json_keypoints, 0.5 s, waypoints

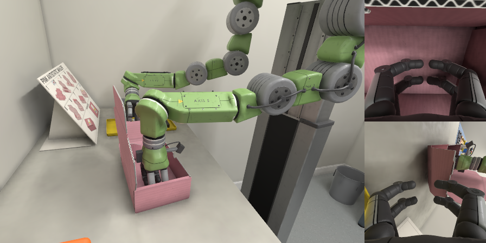R 519 -235 77, 16 81 -57, 3 57 82, 33, tips 18 -24 131, 18 24 131, -18 24 131, -18 -24 131. L 535 47 -4, 0 0 -100, 6 100 0, 8, tips 19 13 126, 18 -11 126, -18 -11 126, -18 11 126. Base. Camera 692 487 410, -44 -81 -39, -89 45 7
{"right": {"points": [499.5, -332.2, 144.6, 518.3, -250.2, 54.9, 520.1, -220.2, 98.3], "thumb": [18.0, -24.4, 131.1], "index": [18.4, 24.3, 130.8], "middle": [-18.4, 24.4, 130.9], "ring": [-18.4, -24.3, 130.6]}, "left": {"points": [535.0, 47.4, 116.0, 535.7, 61.2, -4.1, 534.0, 33.0, -4.0], "thumb": [18.6, 13.3, 126.4], "index": [18.4, -10.9, 126.4], "middle": [-18.4, -10.8, 126.3], "ring": [-18.4, 10.8, 126.3]}, "base": [0.0, 0.0, 0.000]}

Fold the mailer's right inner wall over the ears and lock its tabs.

{"right": {"points": [502.6, -309.2, 124.2, 521.3, -235.2, 27.9, 523.1, -201.8, 68.2], "thumb": [18.0, -24.5, 131.2], "index": [18.4, 24.2, 130.9], "middle": [-18.4, 24.4, 131.0], "ring": [-18.4, -24.2, 130.7]}, "left": {"points": [532.9, 47.9, 108.0, 533.5, 67.1, -12.1, 531.1, 28.0, -12.0], "thumb": [18.6, 17.7, 130.1], "index": [18.4, -17.6, 129.8], "middle": [-18.4, -16.8, 130.3], "ring": [-18.4, 17.4, 130.4]}}
